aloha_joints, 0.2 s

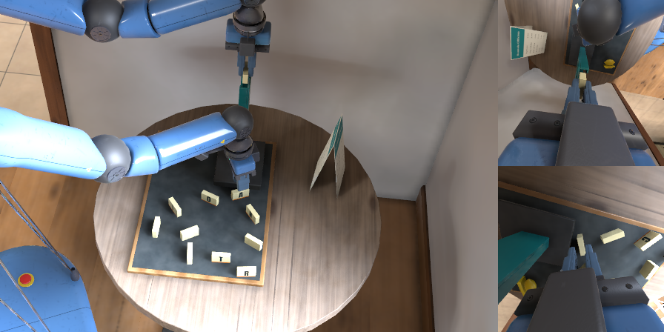R joints -12 38 46 -1 -80 13, 655 -96 78, 9 0 -100, -2 -100 0, 19. L joints -20 63 50 0 -113 -94, 689 -2 363, 0 0 -100, -91 41 0, 11. Torso joints 703. Base. Camera 191 -1161 1577, 26 57 -78, 93 -35 5
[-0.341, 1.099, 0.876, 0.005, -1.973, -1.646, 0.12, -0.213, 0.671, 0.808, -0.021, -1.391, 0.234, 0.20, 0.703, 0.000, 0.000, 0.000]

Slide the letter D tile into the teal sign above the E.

[-0.341, 1.098, 0.873, 0.005, -1.969, -1.645, 0.00, -0.213, 0.678, 0.780, -0.021, -1.369, 0.234, 0.20, 0.703, 0.000, 0.000, 0.000]
